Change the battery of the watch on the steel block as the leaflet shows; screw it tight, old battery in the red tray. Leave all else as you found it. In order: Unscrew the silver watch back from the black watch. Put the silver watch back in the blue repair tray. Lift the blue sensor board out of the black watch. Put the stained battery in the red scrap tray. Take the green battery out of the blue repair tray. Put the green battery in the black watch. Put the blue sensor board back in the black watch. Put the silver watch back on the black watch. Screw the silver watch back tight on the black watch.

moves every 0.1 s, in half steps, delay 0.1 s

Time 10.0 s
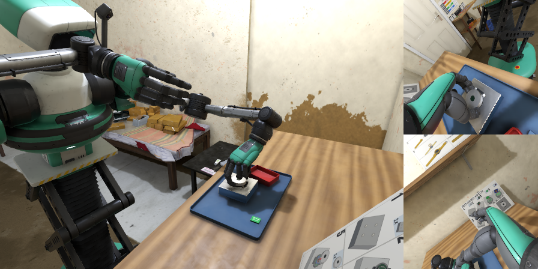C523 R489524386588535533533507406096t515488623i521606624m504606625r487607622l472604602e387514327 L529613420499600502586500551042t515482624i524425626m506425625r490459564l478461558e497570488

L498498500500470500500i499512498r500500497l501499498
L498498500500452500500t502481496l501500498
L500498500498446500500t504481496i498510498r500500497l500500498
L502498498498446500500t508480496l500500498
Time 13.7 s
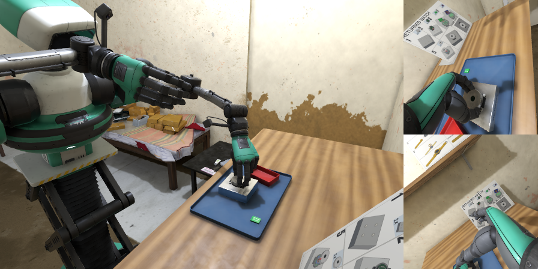C523 R489524386588535533533507406096t515488623i521606624m504606625r487607622l472604602e387514327 L529612420499600502468497595042t515483624i524426626m506425625r491460558l479461553e487552517

L498500502500410500500
L498500500500404500500r499499499l500499499
L500502500502398500500
L500500500502396500500
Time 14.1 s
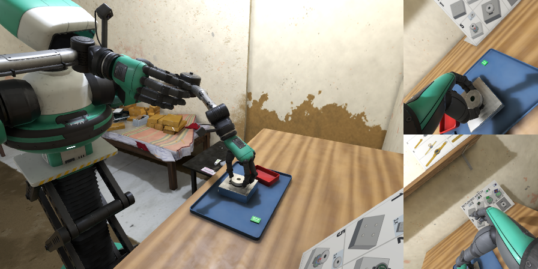C523 R489524386588535533533507406096t515488623i521606624m504606625r487607622l472604602e387514327 L529612420498600501422498562042t514482624i524426626m506425625r490459557l479459551e487553517

L500502502502396500500r500499499l500499500
L500502500502398500500
L498500500504408500500e510572410
L498500500504428500500
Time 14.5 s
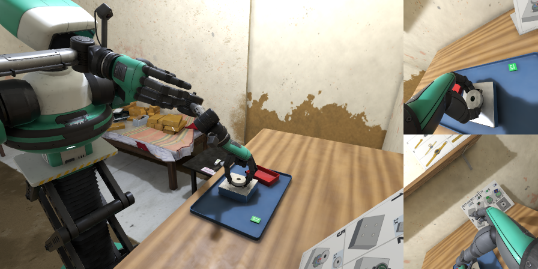C523 R489524386588535533532507406096t515488623i521606624m504606625r487607622l472604602e387514327 L529612420499600500401499489042t514483624i524426626m506425625r490458556l478458551e489575501

L498502500504444500500
L498502500504450502500e511516446
L496500498502450502500e539458461
L496500498502452502500e559408472
